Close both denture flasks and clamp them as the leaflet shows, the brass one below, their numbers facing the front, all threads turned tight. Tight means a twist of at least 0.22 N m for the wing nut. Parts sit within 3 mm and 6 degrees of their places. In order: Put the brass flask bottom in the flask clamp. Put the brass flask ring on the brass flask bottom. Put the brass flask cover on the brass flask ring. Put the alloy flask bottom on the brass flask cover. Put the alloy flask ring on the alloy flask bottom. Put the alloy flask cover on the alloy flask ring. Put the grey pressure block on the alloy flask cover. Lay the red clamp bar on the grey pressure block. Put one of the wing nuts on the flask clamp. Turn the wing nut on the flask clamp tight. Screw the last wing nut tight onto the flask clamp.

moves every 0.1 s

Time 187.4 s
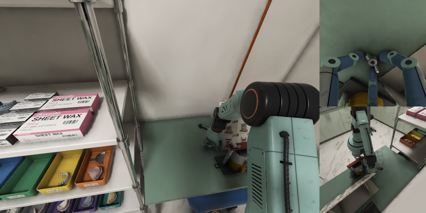C537 R580661364500600500593500535036t500473646i520512647m477513647e564539303

Rt500504500i495497499m504498500
Rt500504500i495497499m504497500
Rt500504500i495497500m504497500
Rt500504500m504497500
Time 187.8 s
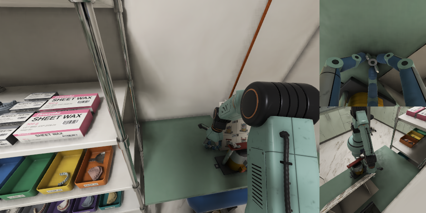C537 R580661364500600500593500535024t500478646i514508646m481510647e564539303

Rt500504500i496498500m505498500
Rt500504500i499500500m505498500
Rt500505500m501500499
Rt500505500m500501499
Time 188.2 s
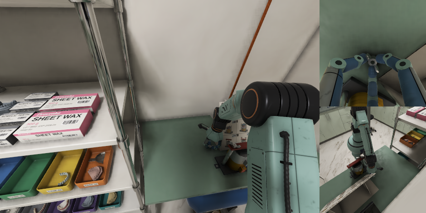C537 R580661364500600500593500535018t500482647i514508647m485508647e564539303

Rt500501500i498498499m502500499
Rt500503498i492495496m508496497
Rt500507496i486491492m514492494
Rt500511494i483490490m516492492
